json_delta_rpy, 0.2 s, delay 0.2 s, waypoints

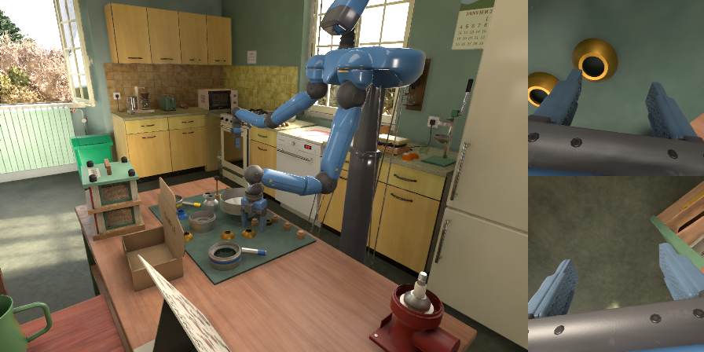R 469 -698 944, 0 0 -100, 0 100 0, 94. L 466 279 841, 0 1 -100, -80 61 1, 74. Base. Camera 596 1376 1453, -14 -93 -34, -99 15 2

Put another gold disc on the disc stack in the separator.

{"right": {"position": {"x": -0.1, "y": 0.1, "z": 0.1}}, "left": {"position": {"x": 17.4, "y": -25.3, "z": -7.4}, "rotation": {"roll": -0.5, "pitch": -0.5, "yaw": -1.0}}, "base": {"forward": 0.2, "left": 0.1, "turn_left": 0.0}}
